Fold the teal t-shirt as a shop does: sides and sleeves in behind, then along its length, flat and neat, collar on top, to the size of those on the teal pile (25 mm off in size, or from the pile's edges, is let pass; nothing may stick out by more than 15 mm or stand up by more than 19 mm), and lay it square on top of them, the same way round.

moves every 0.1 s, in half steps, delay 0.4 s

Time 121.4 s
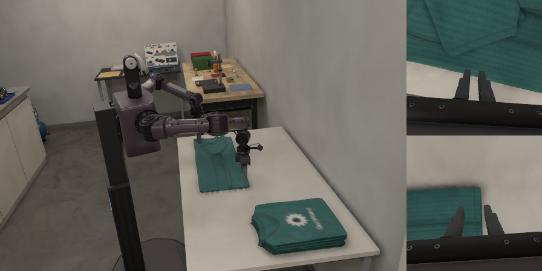C525 R536746646500600500511500401033e504646587 L474746751500600500527500404014e411646778

L506500414500504500500
R496500500 L506500414498504499500
L505500416498504499500
R496500500 L505500416500504500504
R496500500 L507498417500504500500
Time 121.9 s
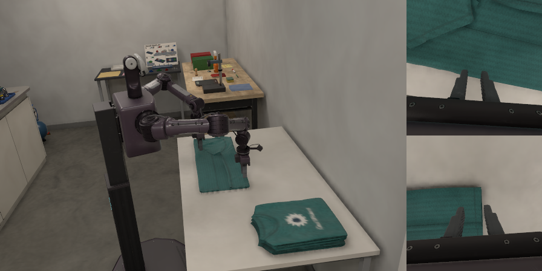C525 R536747647500600500511500401033e504646587 L476746728500600500523500403022e424646773

R496502500 L505500416500504500500e557504449
L506500414500504500500
R497500501 L507500417500504500503
R497500501 L507500417500504500500
R495500502 L505498416498504499500
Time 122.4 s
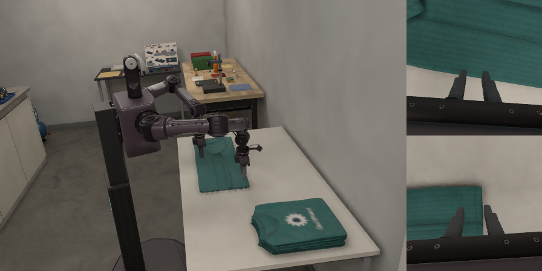C525 R535747647500600500511500401033e504647587 L478746705500600500519500402026e439648762

L505498416498504499500
R495500502 L505500416500504500504
L505502418500504500500e535496423
R495502502 L505502418500504500500e531482422
R495508502 L506508421501504498500e525494420
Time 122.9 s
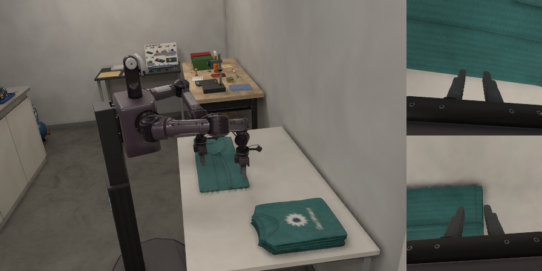C525 R535748647500600500511500401033e504647587 L481747681500600500516500401029e453650746

R495514502 L505514422e521510425
R495518502 L505522429498502499500
R492524503 L504530435
R492530503 L501534449
R495532502 L500534461
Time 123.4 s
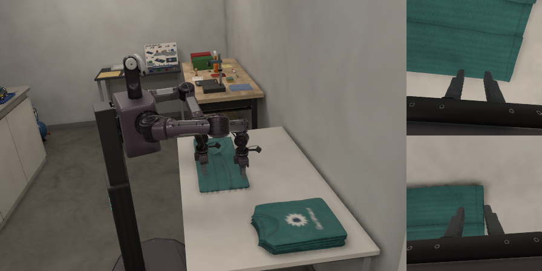C525 R534750647500600500511500401033e504648588 L483749658500600501512501401033e462650724

R495532502 L500532478
R497526501 L499528491
R497514501 L497516497
R497504501
hold
